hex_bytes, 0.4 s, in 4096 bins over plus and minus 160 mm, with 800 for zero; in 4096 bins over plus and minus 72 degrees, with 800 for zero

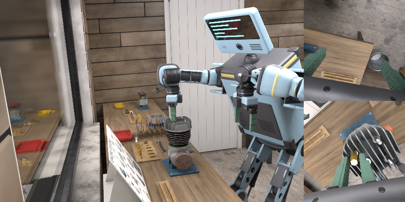R 84 393 1304, 0 100 0, 18 0 98, 21. L 359 370 1089, 0 100 1, 19 1 -98, 110. Base. Camera 672, -1 23 97, 100 6 0

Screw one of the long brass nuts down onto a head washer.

8037FD7FF8018017FAFAD800800800800800800000800800800
